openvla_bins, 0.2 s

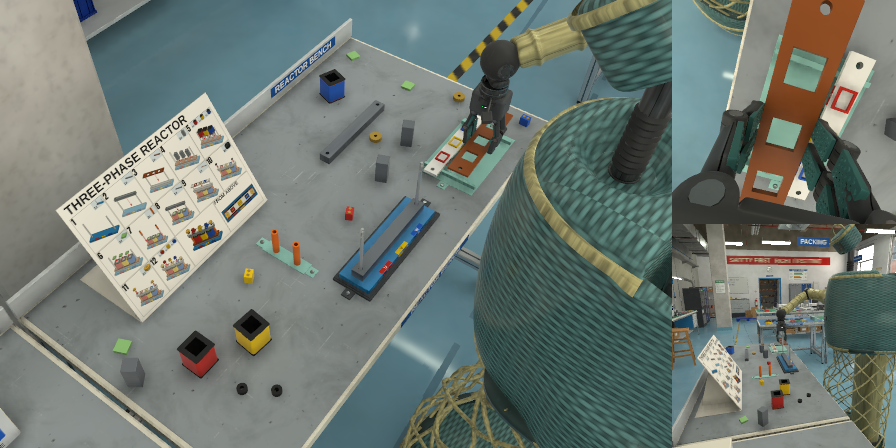R 357 -210 1682, -1 64 77, -83 -43 35, 53. Base. Camera 1253, 0 -64 -77

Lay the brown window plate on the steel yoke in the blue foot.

121 107 97 128 128 128 89 128 128 128
